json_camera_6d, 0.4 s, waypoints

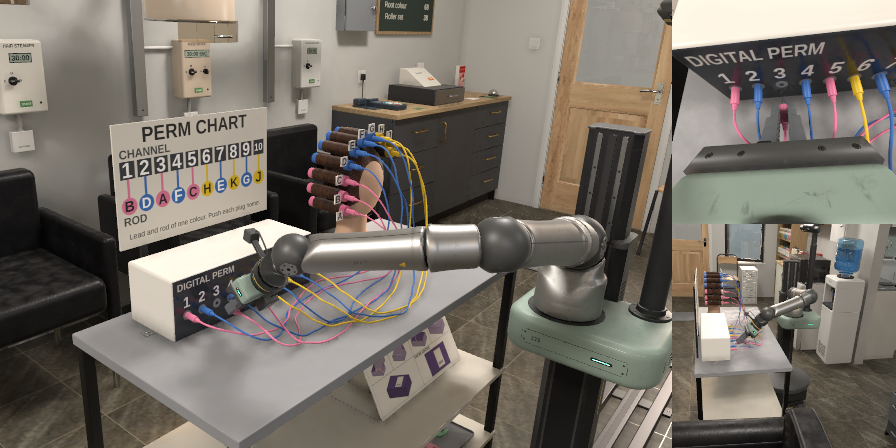R -206 168 1247, -58 50 64, 63 -22 74, 11. Base. Camera 1429, 4 -95 -32
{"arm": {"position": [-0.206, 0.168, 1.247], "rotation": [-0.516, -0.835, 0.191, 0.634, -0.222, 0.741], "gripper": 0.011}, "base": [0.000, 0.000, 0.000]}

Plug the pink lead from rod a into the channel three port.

{"arm": {"position": [-0.227, 0.161, 1.262], "rotation": [-0.520, -0.833, 0.188, 0.628, -0.224, 0.746], "gripper": 0.000}, "base": [0.000, 0.000, 0.000]}
